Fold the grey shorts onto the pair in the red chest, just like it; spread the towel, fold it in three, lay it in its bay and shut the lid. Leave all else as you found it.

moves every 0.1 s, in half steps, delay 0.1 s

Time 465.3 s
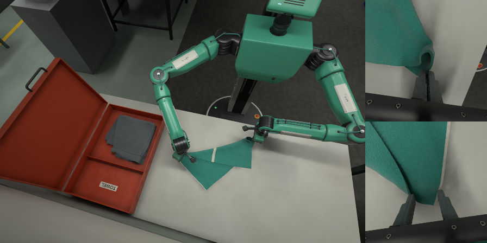C563 R493776330500600500444501417042e467692415 L605773355501600500525499597004e693700337

R505462507498496501500e496480501 L501498504493500503500
R507454508500494500500 L503496503489500504500
R507446508500492500500 L503496503487498505500
R508448510501490502500 L503498503485500506500
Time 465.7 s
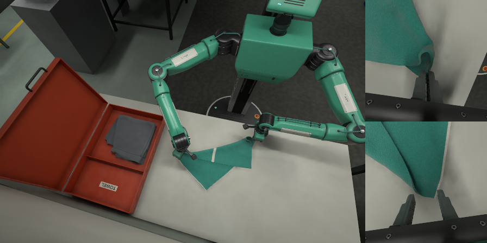C563 R494766332500600500447500415042e465687418 L605773356498600492525508597004e694700337

R514456509501482502500 L501498504485500506500
R522468506500474500500 L502498506485500506500
R534474504500468500500 L501498504486500503500
R548476501500466500500 L501496504486500503500
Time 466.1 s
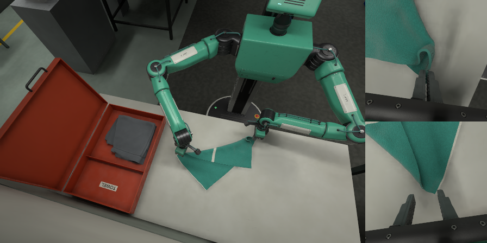C563 R497759333500600499460499408042e464684418 L605773356495598483525518595004e694700337

R561478498500464500500 L503498503486500503500
R571480496502464499500 L503498503487500505500
R581482492502464499500 L503498501487500505500
R588484489500464500500e532490449 L503498501486500503500
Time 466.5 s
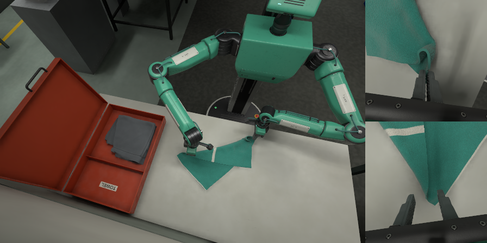C563 R511755332500600500487500401042e467683414 L605772357493596473524528593004e693701337

R593484490500464500500 L501498504486500503500
R594486489500464500500 L501498504486498503500
R594490487500464500500 L501498504486500503500
R591492486500464500500 L501498504487500505500
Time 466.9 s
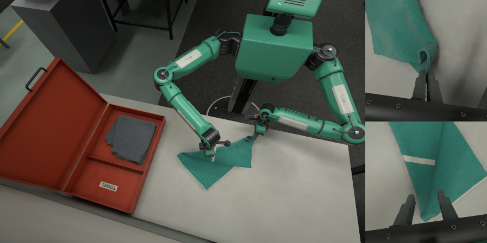C563 R534752329500600500519500402042e476681400 L605772357490592462523539589004e691703337

R585492486500464500500 L501498502487500505500
R580494486500464500500 L501496502486500503500e492498497
R574498486500464500500 L501496504490500502500
R568500488500464500500 L501498504493500503500
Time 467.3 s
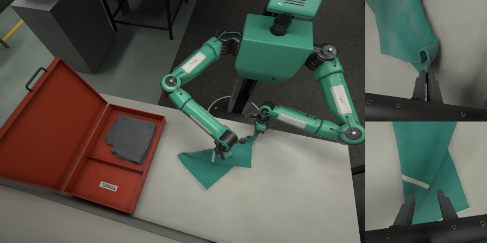C563 R550751326499600500542500409042e484682392 L605772357488588455522547586004e690703337

R565504490499466498500 L501500502494500502500
R564506488499466498500 L501498502494500502500
R564510488500466500500 L501498504494500500500
R564512488500464500500
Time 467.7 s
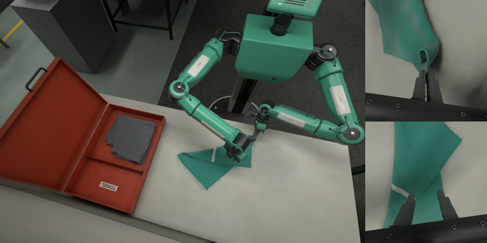C563 R566753322500600500567500426042e496683382 L605772357487586451522551583004e689704337

R562516489500464500500 L501498504496500501500
R562518489498466501500e554510468 L501498504494500502500
R560520487498466501500e555510470 L501498502494500502500
R560522487500466500500e556512472 L499498503494500502500
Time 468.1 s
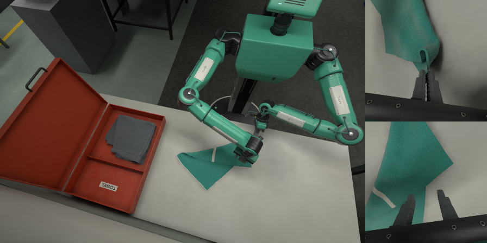C563 R578756320499600500583501444042e504685377 L605772358486585448521553582004e688705337

R558526488499466498500 L499498503494500502500
R556526489499466498500
R549524489500470500500 L501498502496500500500
R540520493498476501500 L501498502496500500500
